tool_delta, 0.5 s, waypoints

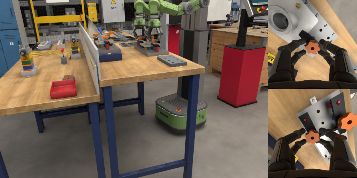R 43 239 1780, 0 100 0, 99 0 -16, 37, tips 18 -26 146, 18 27 147, -18 27 147, -18 -26 147. L 145 238 1600, 0 100 0, 84 0 -54, 38, tips 18 27 147, 18 -27 147, -18 -27 147, -18 27 147. Base. Camera 1225, -1 37 93, 100 4 0

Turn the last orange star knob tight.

R500500499500501366501t500500500i500500500m500501500r500499500 L500500499500500366499t500500500i500500500m500501500r500500500 B500501500
